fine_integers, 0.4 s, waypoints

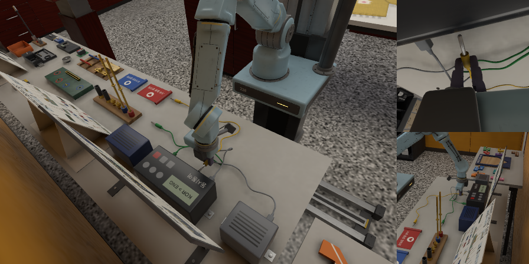R 573 78 810, 0 0 -100, 1 -100 0, 12. Base. Camera 868 370 1402, -46 -50 -74, -65 76 -11
57331,7769,81006,-31367,-101,60,1226,0,0,0

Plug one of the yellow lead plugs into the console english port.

58281,6159,81129,-31432,-100,-41,0,0,-20,0
